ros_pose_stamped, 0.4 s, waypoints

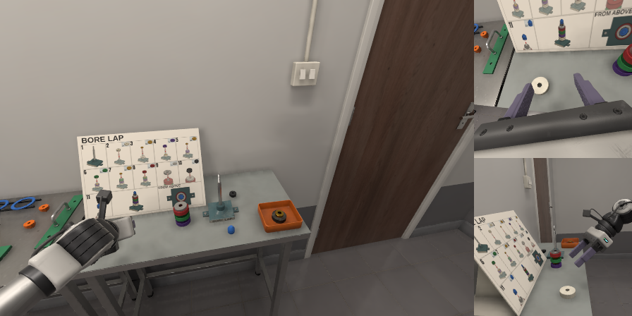R 708 225 102, 74 17 -65, 23 -97 1, 72. Base. Camera 258 -20 552, 85 -19 -50, -22 -98 0
pose: {position: {x: 0.7079, y: 0.2249, z: 0.1024}, orientation: {x: -0.902, y: -0.104, z: -0.416, w: 0.045}}
gripper: {position: 0.0725}
base: {forward: 0.0000, left: 0.0000, turn_left: 0.000}

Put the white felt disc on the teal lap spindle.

pose: {position: {x: 0.7089, y: 0.2582, z: 0.0643}, orientation: {x: -0.901, y: -0.115, z: -0.415, w: 0.050}}
base: {forward: -0.0003, left: -0.0003, turn_left: 0.000}
